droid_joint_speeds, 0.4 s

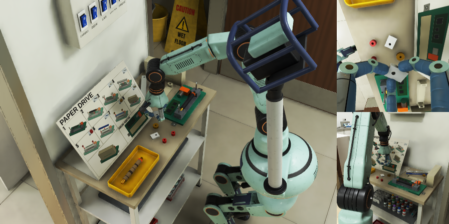R joints -16 6 102 -4 60 65, 417 116 105, 1 0 -100, 68 -73 0, 23, tips 0 -17 130, 19 8 133, -19 8 133. Torso joints 143. Base. Camera -7 1120 1272, 24 -65 -72, -94 -34 0

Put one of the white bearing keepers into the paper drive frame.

[0.48, -0.40, 0.43, 0.10, -0.05, 1.25, 0.94, 0.000, 0.000, 0.000, 0.000, 0.000, 0.000, 0.000, 0.000, 0.000, 0.000, 0.000, 0.000, 0.000]
